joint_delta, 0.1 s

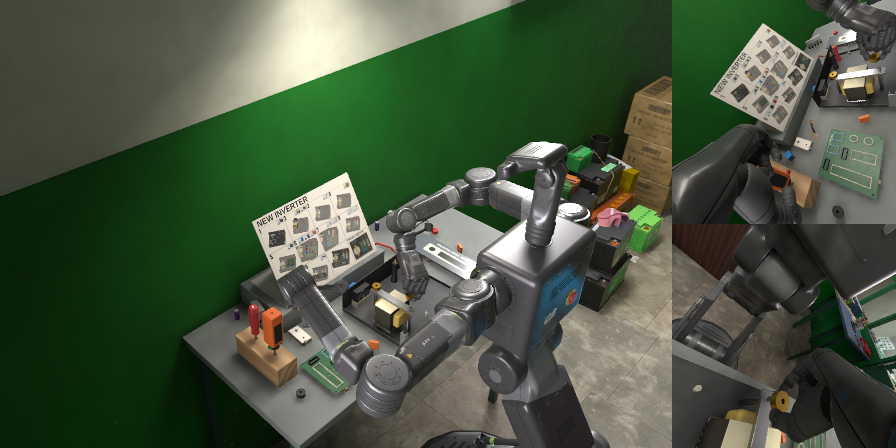R joints 83 14 -92 94 120 -76 -96, 307 62 147, 5 20 -98, -97 23 -1, 11, tips 15 28 124, 15 63 125, 6 45 62, -10 43 56, -22 42 51. L joints 77 97 -66 108 113 -68 -31, 358 430 273, 0 0 -100, -75 66 0, 20, tips 17 -22 107, 17 -72 108, 6 -43 74, -10 -40 66, -21 -39 59. Torso joints 362. Base. Camera -526 1189 1375, 58 -57 -57, -70 -71 -1

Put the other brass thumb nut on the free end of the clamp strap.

R489481490493493498481489t501515496i502487496m500500500r500500500l500500500 L500500500501499500501501t500500500i500500500m500499500r500500499l500500500 B500500500
